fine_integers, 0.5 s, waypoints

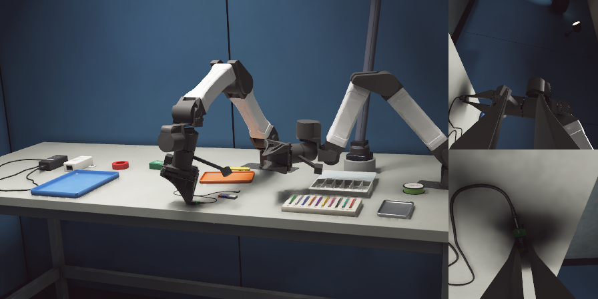R 501 -315 13, 11 -25 -96, 91 41 0, 11. L 411 -111 121, 90 -44 5, -4 3 100, 34. Camera 1815 688 527, -81 -54 -22, -54 84 -5
50145,-31498,1326,15750,24350,-2197,1143,41150,-11133,12150,13407,8468,8781,3401

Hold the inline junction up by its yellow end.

50137,-31437,1804,15780,24372,-2214,603,41474,-12984,11998,13404,8485,8803,3401
